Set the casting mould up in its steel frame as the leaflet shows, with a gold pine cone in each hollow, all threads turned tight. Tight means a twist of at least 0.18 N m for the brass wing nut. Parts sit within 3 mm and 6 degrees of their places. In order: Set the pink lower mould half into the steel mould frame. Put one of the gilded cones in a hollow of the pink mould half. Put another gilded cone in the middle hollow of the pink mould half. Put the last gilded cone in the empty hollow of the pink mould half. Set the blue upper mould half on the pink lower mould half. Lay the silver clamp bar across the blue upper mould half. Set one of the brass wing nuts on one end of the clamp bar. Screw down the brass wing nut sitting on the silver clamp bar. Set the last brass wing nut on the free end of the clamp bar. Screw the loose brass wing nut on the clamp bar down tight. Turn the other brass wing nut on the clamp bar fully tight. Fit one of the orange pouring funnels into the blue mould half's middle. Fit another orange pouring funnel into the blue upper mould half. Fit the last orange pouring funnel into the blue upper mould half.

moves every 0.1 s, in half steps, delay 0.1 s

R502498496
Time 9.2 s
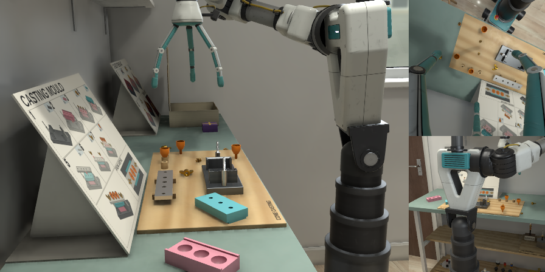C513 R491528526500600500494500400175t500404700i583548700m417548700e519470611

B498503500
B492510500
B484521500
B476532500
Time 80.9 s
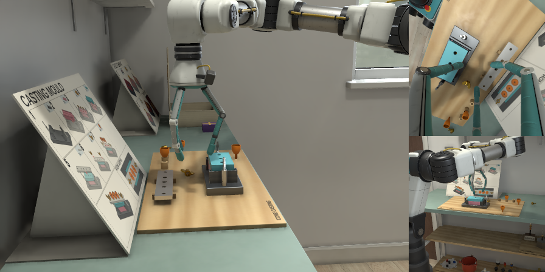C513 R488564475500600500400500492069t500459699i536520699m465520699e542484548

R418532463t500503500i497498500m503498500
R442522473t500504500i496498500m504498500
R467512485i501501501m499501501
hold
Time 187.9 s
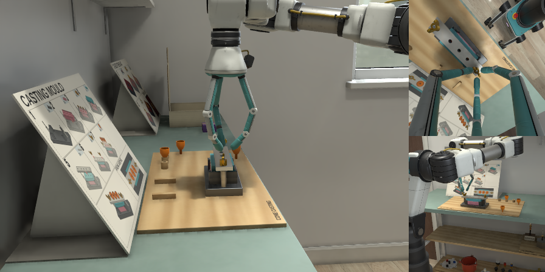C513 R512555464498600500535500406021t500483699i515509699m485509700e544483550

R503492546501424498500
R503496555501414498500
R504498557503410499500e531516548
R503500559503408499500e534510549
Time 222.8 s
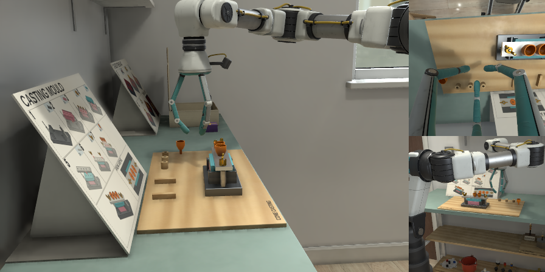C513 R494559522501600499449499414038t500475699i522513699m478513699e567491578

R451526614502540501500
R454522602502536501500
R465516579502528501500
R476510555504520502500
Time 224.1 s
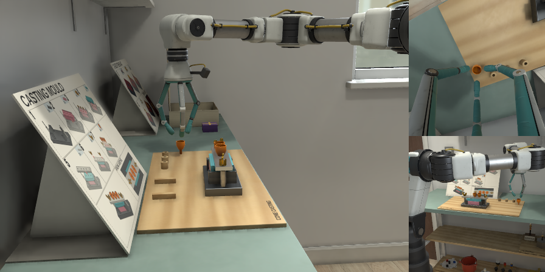C513 R483567548500600500425500434038t500475699i522513699m478513699e569495580

R501538498499500502500
R501530498
hold
hold
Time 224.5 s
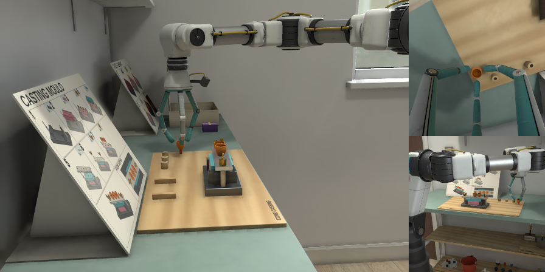C513 R482573548500600500425500434038t500475699i522513699m478513699e569497580

R502500496500500500500
Rt500502500i498499500m502499500
Rt500504500i496498500m504498500
Rt500504500i496498500
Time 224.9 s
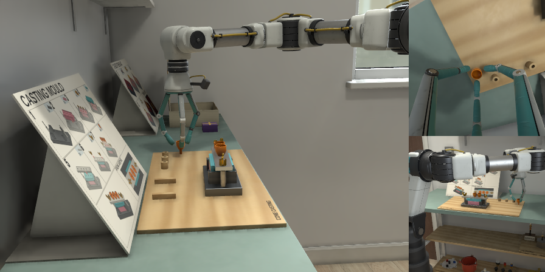C513 R482574548500600500425500434034t500477699i520512699m480512699e569497580

Rt500504500i496498500m504498500
Rt500504500i496498500m504498500
Rt500504500i496497500m503498500
Rt500504500i496497500m503498500
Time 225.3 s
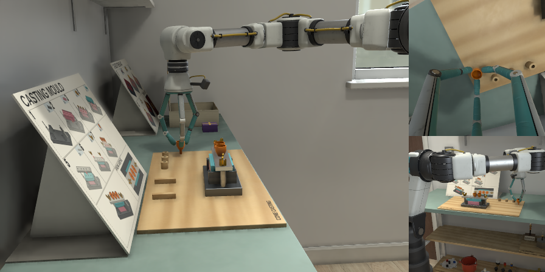C513 R482574548500600500425500434024t500482699i516509699m484510699e569497580

Rt500501500i500499500m500499500
Rt500504499i495497498m506496498
Rt500507498i491495497m509494497
Rm509495497
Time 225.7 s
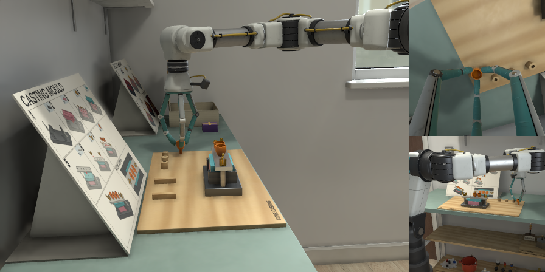C513 R482574548500600500425500434021t500483699i514509699m485509699e569497580

hold
hold
R503486499
R504470497
R507446486
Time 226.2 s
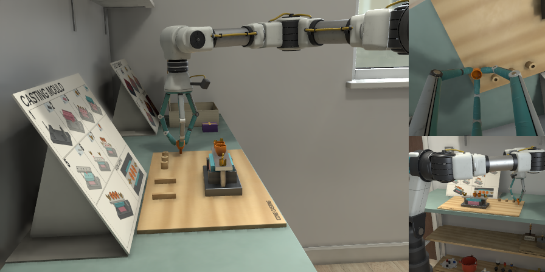C513 R482573548500600500425500434021t500483699i514509699m485509699e569497580

R514428467
R524426434
R536434404e489472490
R545444382
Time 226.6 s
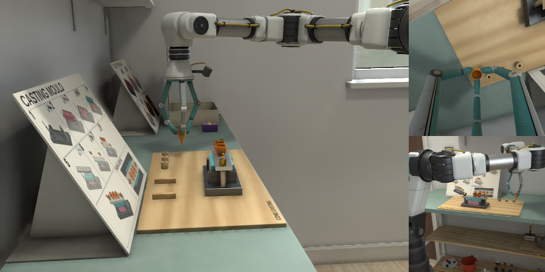C513 R484564542499600500425499434021t500483699i514509699m485509699e569494580

R550450371
R552452366
R553454364
R553452364e464474468
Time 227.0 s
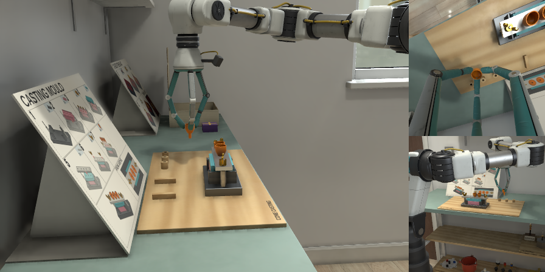C513 R493555520499600500425500434021t500483699i514509699m485509699e565490576

R553452364e461468462
R553452364
R553454364
R553454364
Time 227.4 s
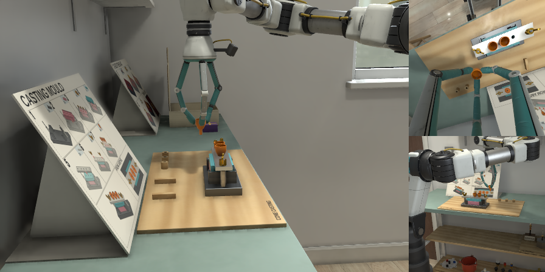C513 R499549502499600500425500434021t500483699i514509699m485509699e560486571

R552458366
R547476376e455476441
R541500394
R532536422
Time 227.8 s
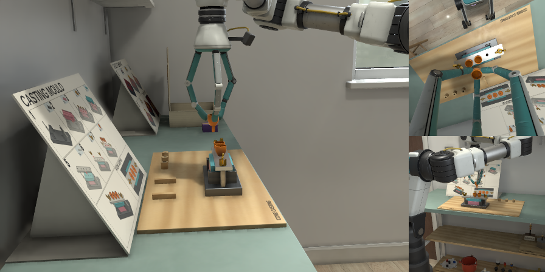C513 R507544482499600500425500434021t500483699i514509699m485509699e552481562

R521564450
R512570475
R506558487498500499500
R504534495
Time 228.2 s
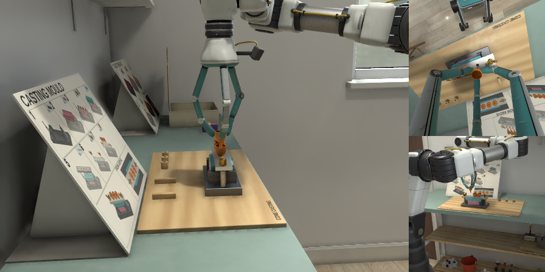C513 R510553474500600500425500434021t500483699i514509699m485509699e548484557

hold
hold
hold
hold
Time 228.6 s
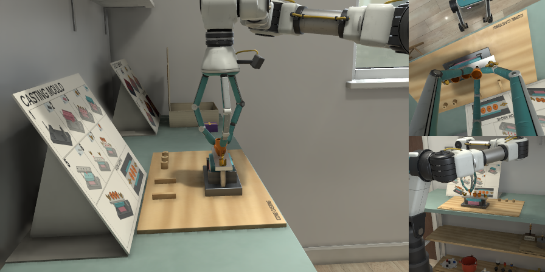C513 R510556474500600500425500434021t500483699i514509699m485509699e548486557

R502502496502510501500
R504504497501520503500t500507497m508494497
R504506495501528503500
R506506496501530503500
R505504498502522501500
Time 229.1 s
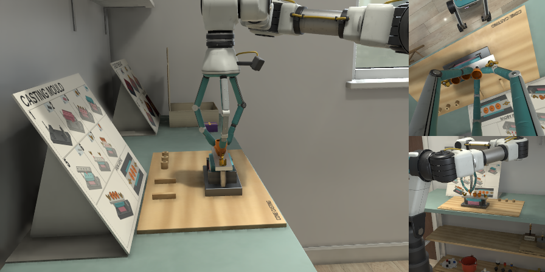C513 R510557474499600500420500440021t500483699i514509699m485509699e548486557

hold
hold
R502498496500502500500
hold
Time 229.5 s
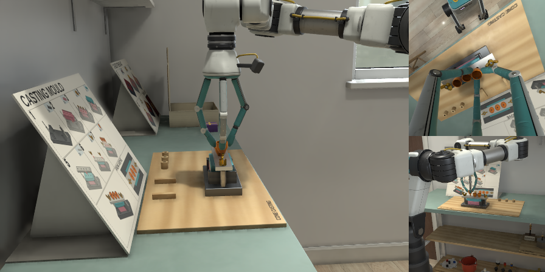C513 R511557474499600501415500448021t500483698i514509699m485509699e547487557

hold
hold
R503502499t500506499i493494497m509494497
R503506499
R503510499
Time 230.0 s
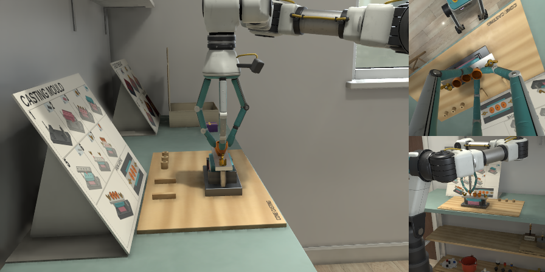C513 R511558473499600501415500448021t500483699i514508699m485509699e547487557

R501510498
R501510498
R501510498e500502500
R502512496e501502503
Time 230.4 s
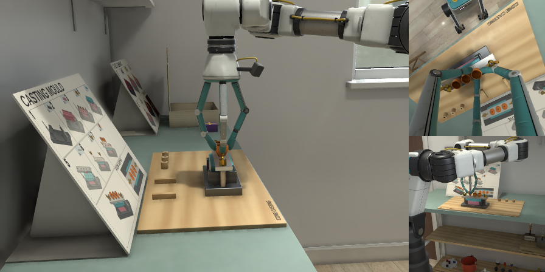C513 R511559473499600501415500448021t500482699i514508699m485509699e547488557

R504512497
R501498498
R503496499
Ri493496498m508495497
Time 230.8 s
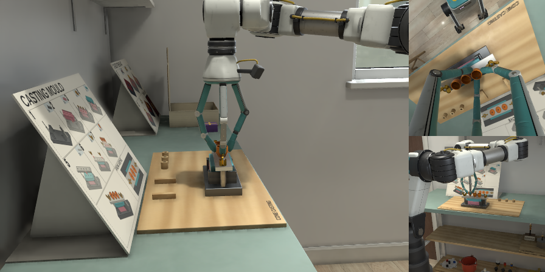C513 R510560473499600501415500448021t500483699i514508699m485508699e547487557

hold
hold
hold
R502492496
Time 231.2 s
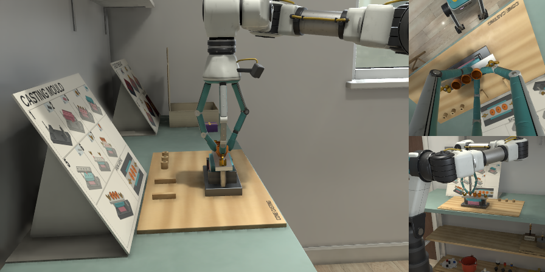C513 R511560473499600501415500448021t500483699i514508699m485509699e547487557

R502486496
R501480498
R503480499
R503484499
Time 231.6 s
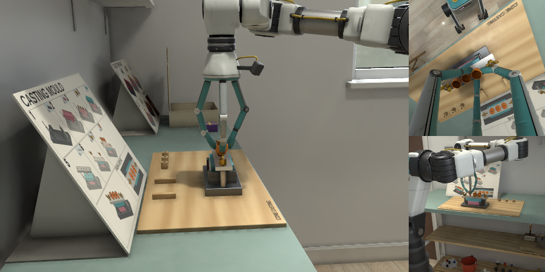C513 R510558473499600501415500448021t500483699i514508699m485509699e547487557

hold
hold
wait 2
R502500496
R502504496
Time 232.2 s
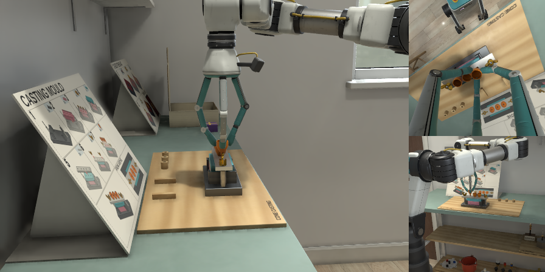C513 R511557474499600501415500448021t500483699i514508699m485509699e548486557

R502508496
R502512496
R504512497
R504514497
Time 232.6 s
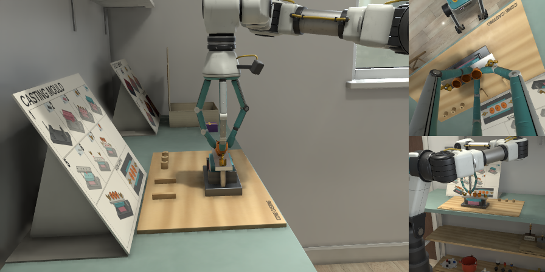C513 R510558473499600501415500448021t500483699i514508699m485509699e547486557

R504512497
R502514496
R502512496
R501498498
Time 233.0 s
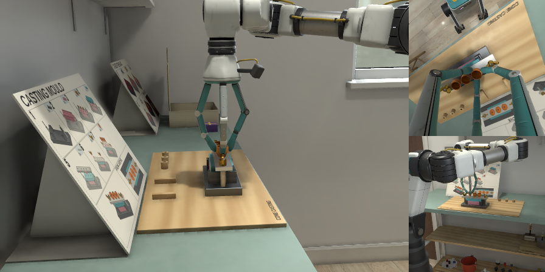C513 R511560473499600501415499448021t500483699i514508699m485509699e547488557

hold
hold
Rt500507498i494496498m508493497
hold
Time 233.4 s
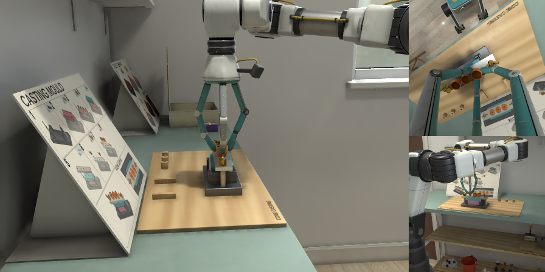C513 R511560473499600501415500448021t500483699i514508699m485509699e547488557

hold
R504492497
R504486497
R504480497501500503500
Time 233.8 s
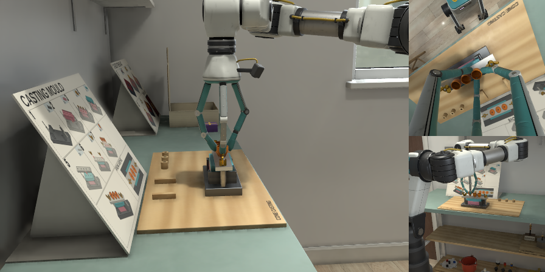C513 R511560473499600501415500448021t500483699i514508699m485508699e547488557

R501478498
R501482498t500505499i497498500m506496499
R501488498500500500500
Rm506496498
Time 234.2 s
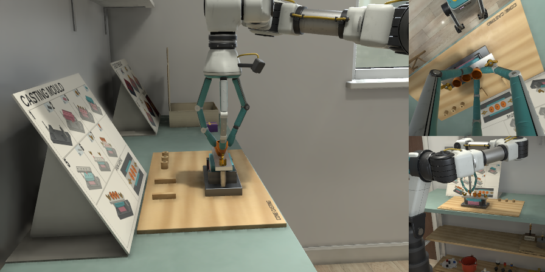C513 R510557473498600501415499448022t500483699i515509700m485509700e547486557

Ri495497498
hold
hold
R503500499499500502500
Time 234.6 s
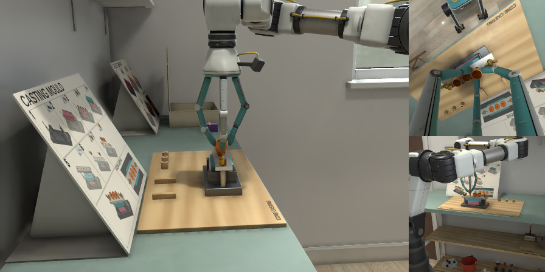C513 R511557473499600501415499448021t500483699i514508699m485509699e547486557

R504504500495500502500
R504508502494500504500
R502512501
R503514499
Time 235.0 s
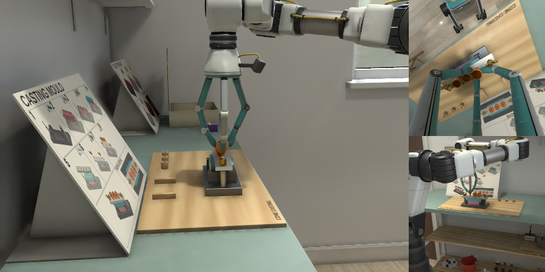C513 R511558474497600498415497448021t500483699i514508699m485509699e549487559

R502514496
R504514497
R503514499
R503514499
